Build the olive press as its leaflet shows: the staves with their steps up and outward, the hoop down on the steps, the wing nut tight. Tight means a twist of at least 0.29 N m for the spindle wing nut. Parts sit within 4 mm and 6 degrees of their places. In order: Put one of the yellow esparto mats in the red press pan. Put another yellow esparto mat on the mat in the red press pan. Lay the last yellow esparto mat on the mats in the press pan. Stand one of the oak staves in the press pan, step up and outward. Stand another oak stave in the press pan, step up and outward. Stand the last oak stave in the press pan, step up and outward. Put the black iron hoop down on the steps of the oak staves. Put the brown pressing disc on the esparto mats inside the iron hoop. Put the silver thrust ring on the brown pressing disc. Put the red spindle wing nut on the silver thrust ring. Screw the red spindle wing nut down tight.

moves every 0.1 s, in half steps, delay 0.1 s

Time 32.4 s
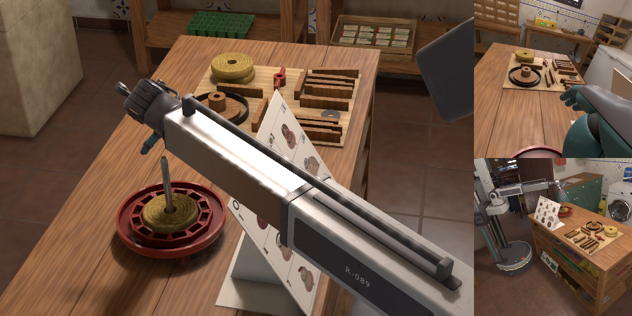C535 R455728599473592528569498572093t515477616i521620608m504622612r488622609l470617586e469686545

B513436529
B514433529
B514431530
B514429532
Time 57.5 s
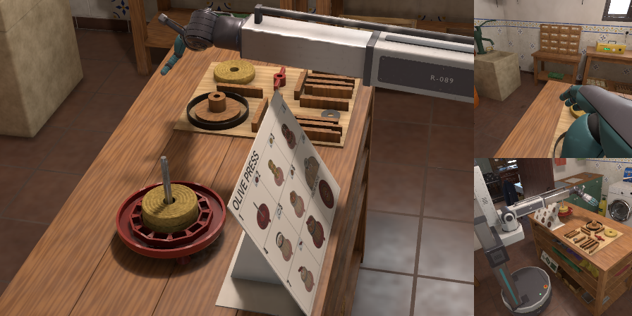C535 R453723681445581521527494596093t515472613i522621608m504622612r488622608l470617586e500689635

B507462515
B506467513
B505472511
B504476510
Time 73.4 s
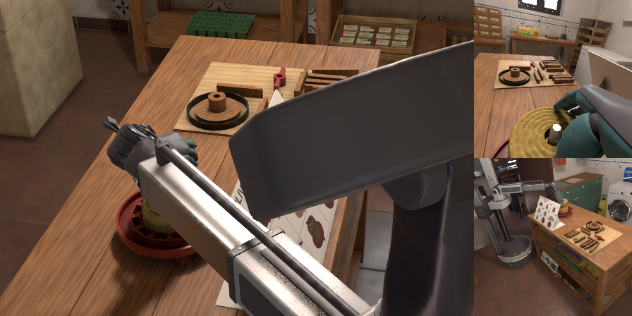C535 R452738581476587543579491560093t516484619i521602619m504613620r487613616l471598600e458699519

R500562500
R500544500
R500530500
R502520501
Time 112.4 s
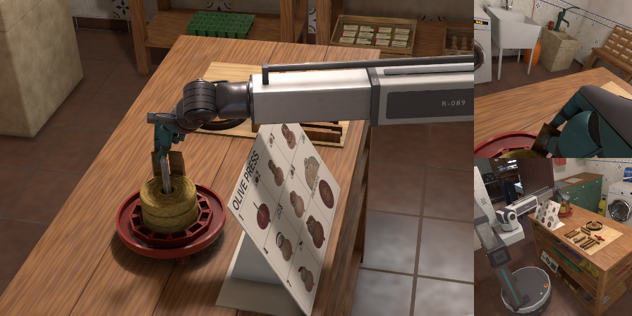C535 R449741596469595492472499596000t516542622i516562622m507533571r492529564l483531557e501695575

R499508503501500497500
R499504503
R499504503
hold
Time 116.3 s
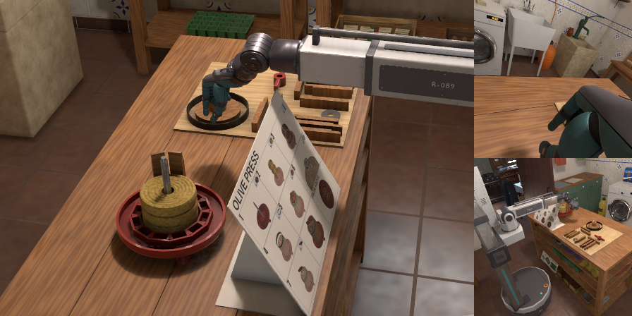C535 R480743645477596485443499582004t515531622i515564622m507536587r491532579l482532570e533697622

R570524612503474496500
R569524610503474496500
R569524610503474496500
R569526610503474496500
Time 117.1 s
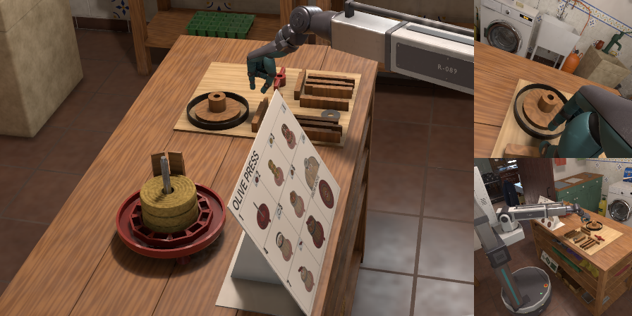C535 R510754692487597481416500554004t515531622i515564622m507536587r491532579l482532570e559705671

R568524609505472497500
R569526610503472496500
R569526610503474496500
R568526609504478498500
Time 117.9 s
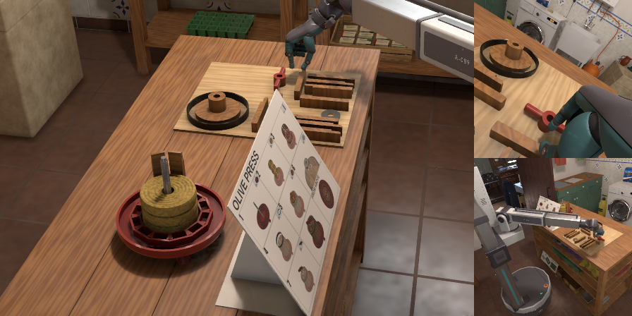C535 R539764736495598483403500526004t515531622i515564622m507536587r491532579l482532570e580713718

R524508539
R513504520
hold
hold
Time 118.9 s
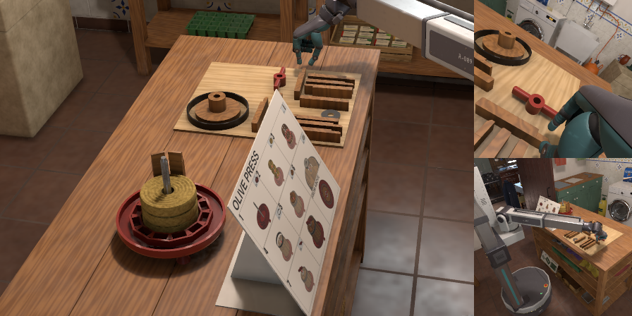C535 R542765741495598483403500526004t515531622i515564622m507536587r491532579l482532570e583714723

hold
R495514498500496500500
R493528499500492500500
R494534497
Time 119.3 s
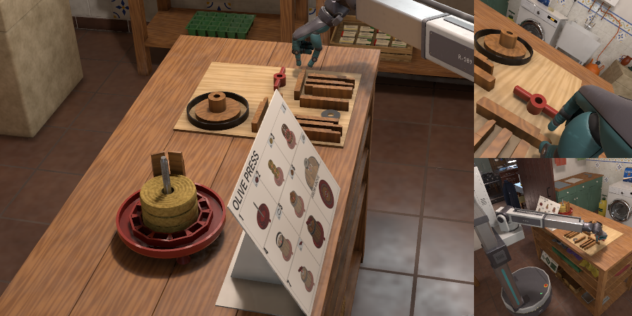C535 R541768741496598483403500523004t515531622i515564622m507536587r491532579l482532570e582717724

R495534496t500502500i500498500
R496530493502498499500t500505500i501495499
R497526495
R498516496500500500500t500504500
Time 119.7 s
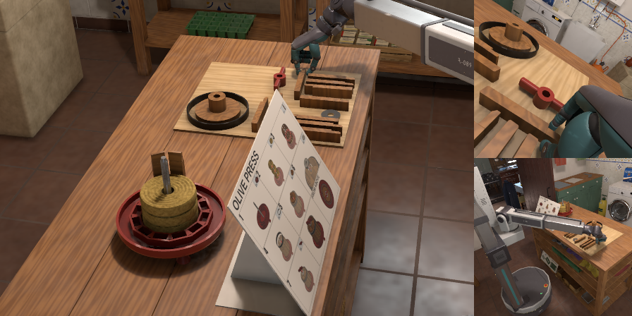C535 R541774740496599483402500522000t515535622i516560622m507536587r491532579l482532570e581722723

Ri500501500
Rt500499500i500499500
Rt500503499i499504501m500500499r500499498
Rt500505498i499503500m500499496r501499496l501499498
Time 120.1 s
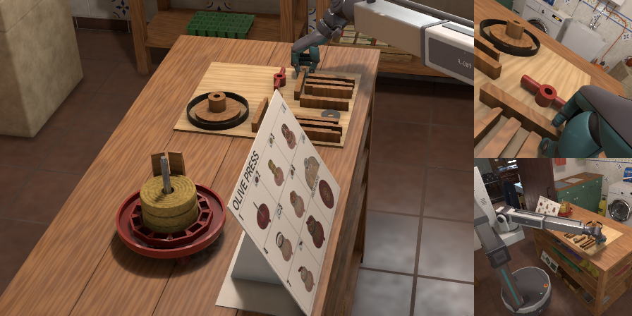C535 R541775740496598483402500522000t515536622i516561622m507536587r491532579l482532570e581723723

Rt501508498i500499500m500498496l501499496
Rm500498496r500499496
Rm500498496r500499496l501500497
Rt500504499r500499496
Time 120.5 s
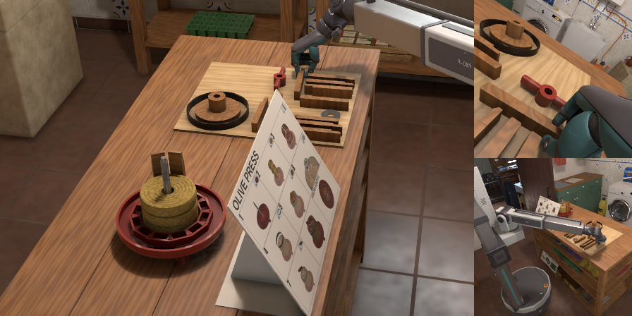C535 R541775740496598483402500522000t515540621i516562622m507535583r492530574l483531565e581723723

Rm500499496r500499496l501500498
Rt500505499i500497500m500499496
R498494496r500500497
R496484493i500496499m500499497
R495472487t500506498i501496499r500500497
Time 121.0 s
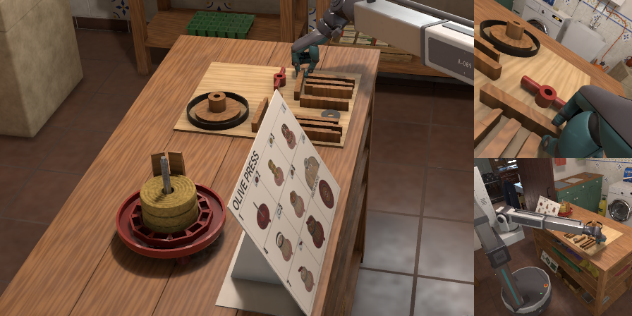C535 R541774739496598483402500522000t515540622i516562622m506534579r492530571l483531563e581722723

R494460481l501500500
R493442474i501495499m500499498
R492426468l501500500
R492416464t500506498m500499498r500500497
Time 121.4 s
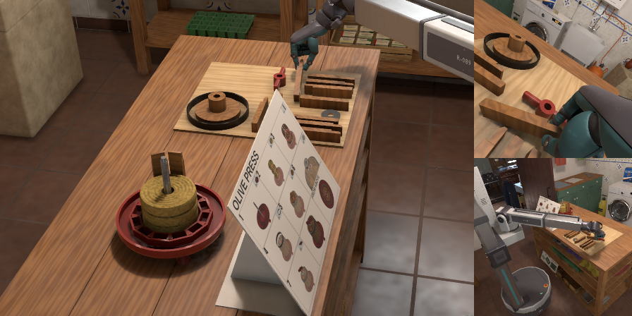C535 R540762734496599483402500522000t515541622i516562622m506534578r492530570l483531562e580711718

R491414462t500507498i500494499m500499497l500500499
R490420465t501508498r500500496
R490430469t501508497m501499496l501500499
R492446477i501493499r500500496l501500499
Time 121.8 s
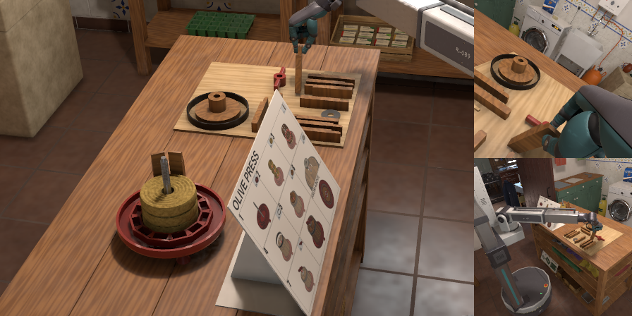C535 R538745727496599484402500522000t515541622i516562622m506533576r492530568l483531561e579697710

R494464485l501500499
R496484493
hold
hold
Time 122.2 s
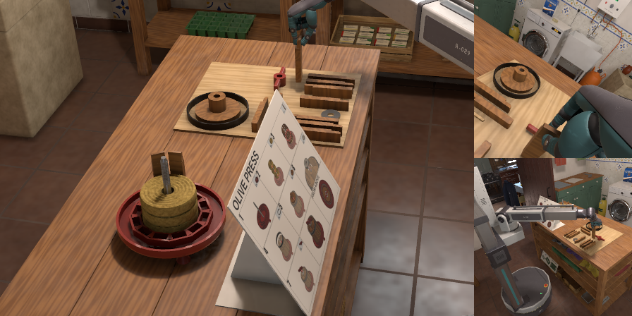C535 R538740725496599483402500522000t515541622i516561622m507533575r492530566l483531559e579693709

R488494486t501509497i501493499m500500498
R474486469t501510496i501493498m500500497r499500498l501500499
R458478448500502500500t501511496i501492498m500499496r499500497
R446474429
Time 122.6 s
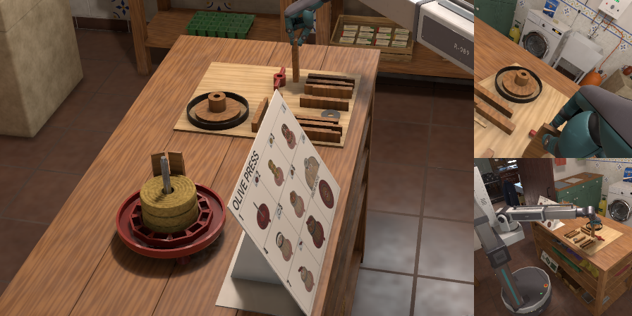C535 R533738719496599483403500523000t515542621i516560622m507533572r492529565l483531558e575690703

R433468414500506500500
R425464404500508500500i502491498r500500498l501500500
R422462399500510500500
R422462399500512500500
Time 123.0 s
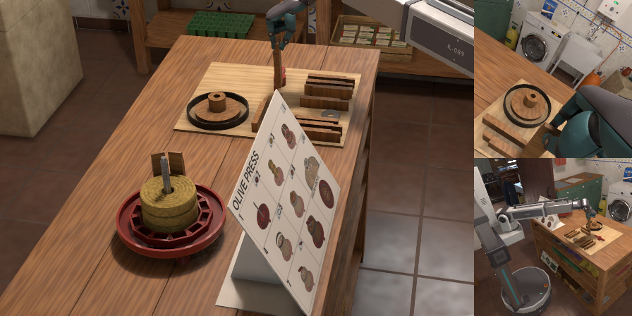C535 R518730699496599484404500528000t515542622i517562622m507533571r492529564l483531557e563684684

R420462400500512500500
R420462400500512500500
R419462398500512500500
R420462400501512502500
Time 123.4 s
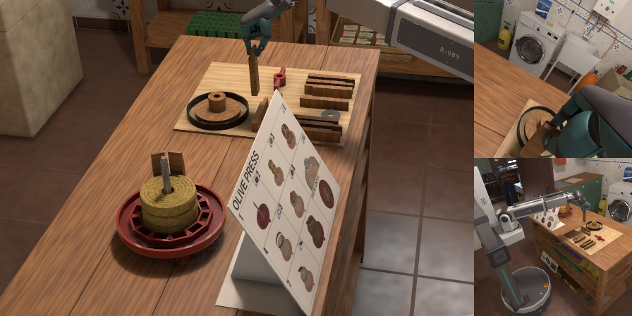C535 R501722678494599485407500537000t515542622i517562622m507533571r492529564l483530557e550677662

R422462399501512502500
R422462399498512501500
R422462399498512501500
R420462400500512500500
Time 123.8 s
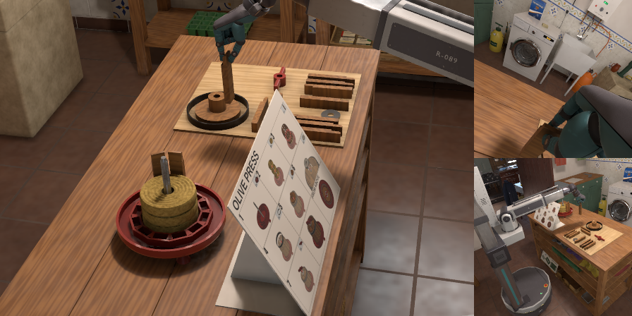C535 R485714656493599485411500545000t515542622i517562622m507533571r492529564l483530557e536671642

R420462400501512502500
R422462399501512502500
R423462401500512500500
R421462402500512500500
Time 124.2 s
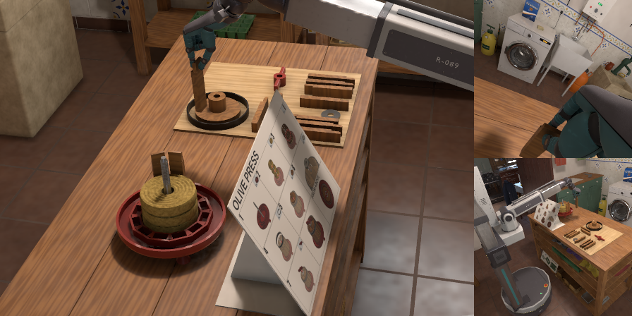C535 R468706634491599487415500553000t515542622i517562622m507533571r492529564l483530557e521663621

R421462402500512500500
R422462399500512500500
R422464399500512500500
R421470402501512502500
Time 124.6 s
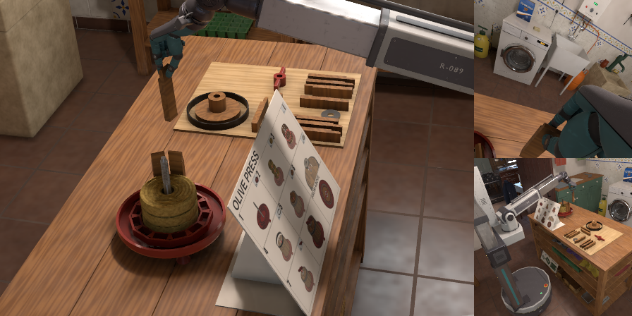C535 R452698613491599488421500561000t515542622i517562622m507533571r492529564l483530557e504656601

R425496404501512502500
R432530412500512500500t502511496i500490498
R453576439498510501500
R475610470498508501500
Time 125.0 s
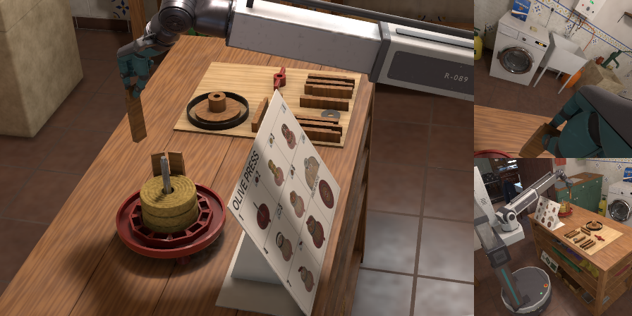C535 R438704595490599489426500568000t515541622i516561622m507532571r492529564l483530557e490661583

R493618492
R500606500500502500500
R502582504
R502560504
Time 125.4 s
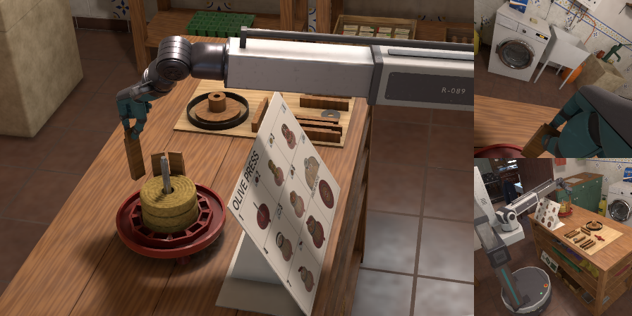C535 R437726593489599489428500569000t515541622i516561622m507532571r492529564l483530557e490680582

R502542504t502513495i501491498
R501528502
R501516502
hold
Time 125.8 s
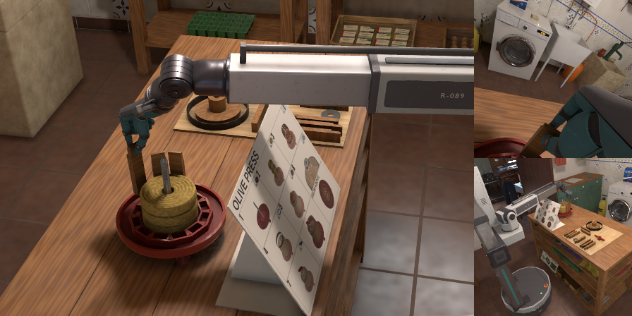C535 R437733593489599489428500569000t516541622i516561622m507532571r492529564l483530557e490686582

hold
R499498503
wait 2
R502498504
R503498505
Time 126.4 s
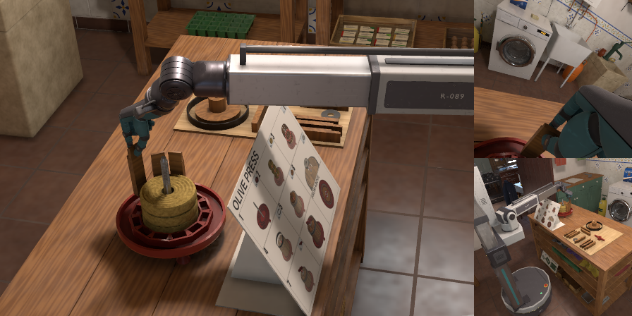C535 R437733593489599489428500569000t516541622i516561622m507532571r492529564l483530557e490686582

hold
hold
hold
R502500499500502500500
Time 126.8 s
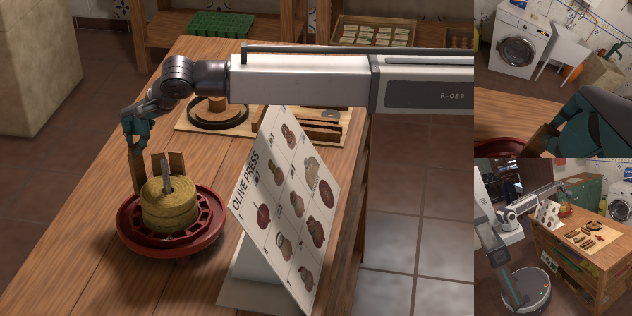C535 R437733594489599489428500569000t516541622i516561622m507532571r492529564l483530557e490686582

R505502497
R507504496
R507504496
R508502493500502500500
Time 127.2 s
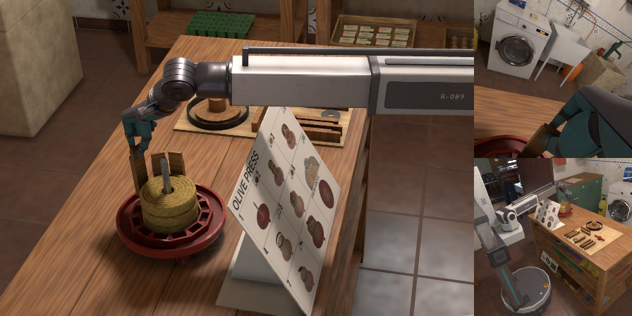C535 R438734593489599490429500570000t516541622i516561622m507532571r492529564l483530557e491687581

R508502493
R507504496
R505508497
R504508498
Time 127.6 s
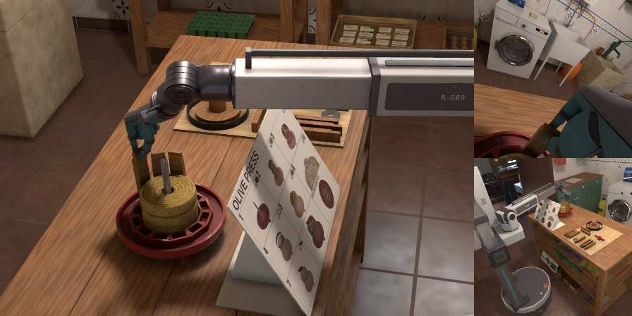C535 R440735591489599490429499571000t516541622i516561622m507532571r492529564l483530557e493688579

R502510499
R503510501
R502512504
R502512504498500501500
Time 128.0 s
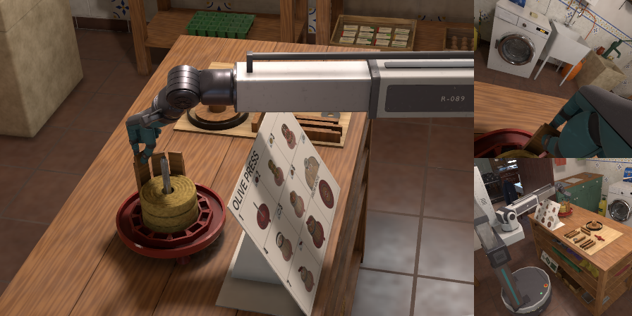C535 R440737591489599490429499571000t516541622i516561622m507532571r492529564l483530557e493690579

R502510504
R502510504498500501500
R501510506496500502500
R501510506
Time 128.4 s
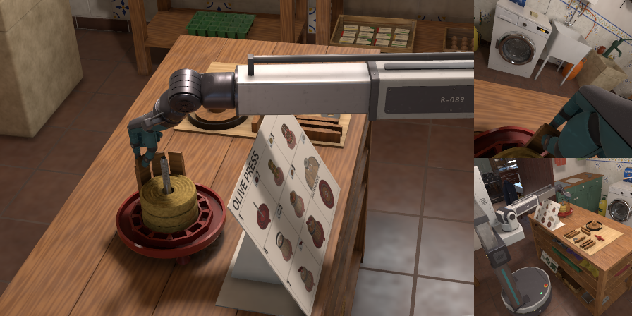C535 R441740591488599488429500571000t516541622i516561622m507532571r492529564l483530557e494692580

R502510504
R502508504499500503500
hold
hold
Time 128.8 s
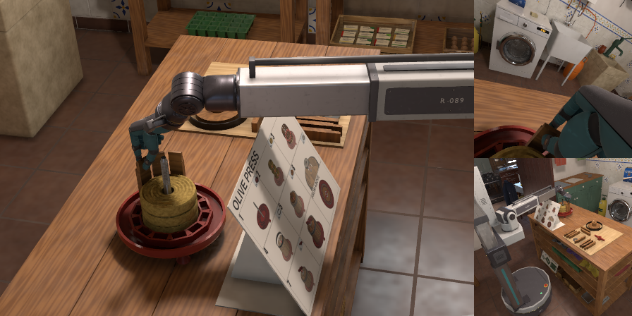C535 R441741591487598487429499571000t516541622i516561622m507532571r492529564l483530557e495694580

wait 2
Rt501510496i501494499m500500499
Rt500503499i500498500r500500499l501500500
Rt500499500i500501500m500500501r499500500l499500500
Rm500500501r499500500l500500501
Rt500499500i500501500m500499500r500500501l501500500
Rt500499500m500500499r501500500l501500500
Rt500497500i499503501
Rt500493500i499505501m500501503r500500503l500500503
Rt500493500i499504501m500500507r499501506l500500505
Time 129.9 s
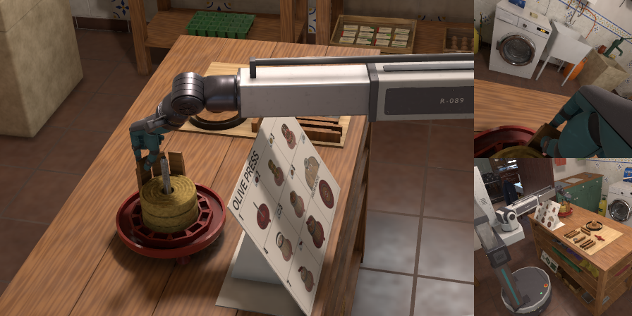C535 R441741591487598487429499571000t515537622i515565623m507533572r493529565l483530557e495694580

Ri500501500m500500508l500501510
Ri500499500m500500507r499500503
Ri500498500m499501506r499500506l500501503
Ri500498500m499501503l500501502
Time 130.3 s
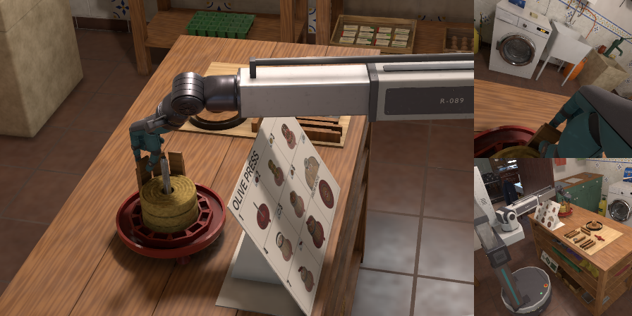C535 R441741591487598487429499571003t515532622i515566623m507533581r492530572l482531566e495694580

Rm500501503r500501504l501501502
Rm500501503r500501503
R501498502m500501503r500501502l500501502
R501484502m500502503l500501502
R502468504m500502502l500501503
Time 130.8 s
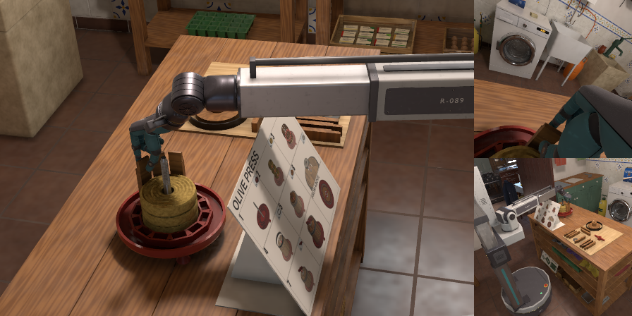C535 R441741591487598487429500571003t515532622i515565623m506534585r491531577l482532568e495693580

R513462520l500500502
R531466540499502498500
R554482566503506496500l500500501
R570500587504512495500
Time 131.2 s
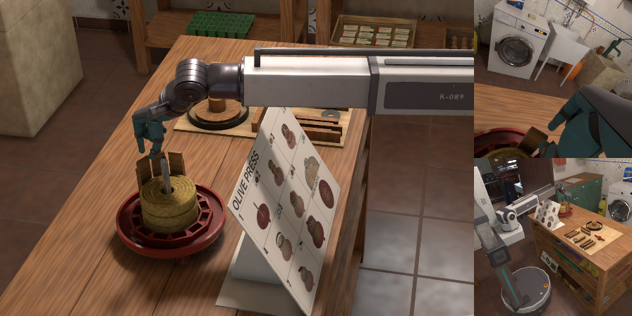C535 R445734597487598488430500571004t515532622i515565623m506536587r491531578l482532570e500687586

R580510597505518493500
R581514599507524492500
R581516599509526488500
R582516596508528486500
